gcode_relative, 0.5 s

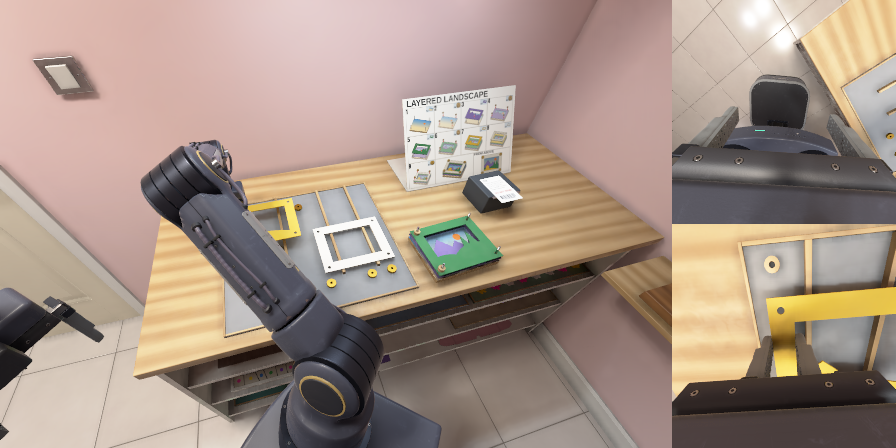R 537 -474 58, 0 0 -100, -75 -66 0, 27. L 377 -12 291, 0 0 -100, 0 -100 0, 110. Base. Head -64 48. Camera 7 -73 692, 29 -61 -74, -90 -43 0

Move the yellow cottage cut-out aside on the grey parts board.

T1 G91 G1 X-67.0 Y77.5 Z-2.9 A0.0 B0.0 C0.0 S0.3
